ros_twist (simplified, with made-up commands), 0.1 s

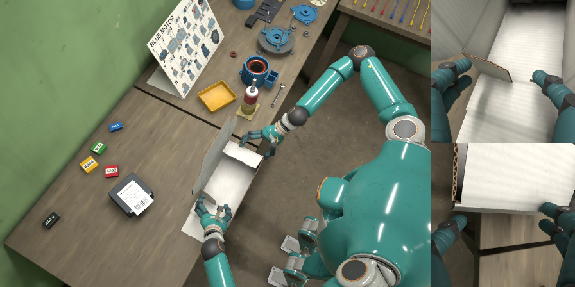R 455 -129 858, 43 47 -77, 86 6 51, 91, tips 0 -55 146, 12 54 146, -12 54 146. L 486 145 874, 33 -73 -59, -94 -23 -24, 77, tips 0 46 147, 12 -47 148, -12 -48 148. Base. Camera 356 508 2086, 18 -43 -89, -89 -46 5

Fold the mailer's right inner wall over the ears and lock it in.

right_twist: {linear: {x: 0.000, y: 0.000, z: 0.000}, angular: {x: 0.00, y: 0.00, z: 0.00}}
right_gripper: {position: 0.088}
right_thumb: {thumb_x: 0.000, thumb_y: 0.000, thumb_z: 0.000}
right_index: {index_x: 0.000, index_y: 0.000, index_z: 0.000}
right_middle: {middle_x: 0.000, middle_y: 0.000, middle_z: 0.000}
left_twist: {linear: {x: -0.010, y: -0.195, z: 0.161}, angular: {x: 0.34, y: 0.33, z: -0.14}}
left_gripper: {position: 0.095}
left_thumb: {thumb_x: 0.000, thumb_y: -0.020, thumb_z: 0.004}
left_index: {index_x: 0.000, index_y: 0.011, index_z: 0.002}
left_middle: {middle_x: 0.000, middle_y: 0.023, middle_z: 0.002}
cmd_vel: {linear: {x: 0.000, y: 0.000}, angular: {z: 0.00}}
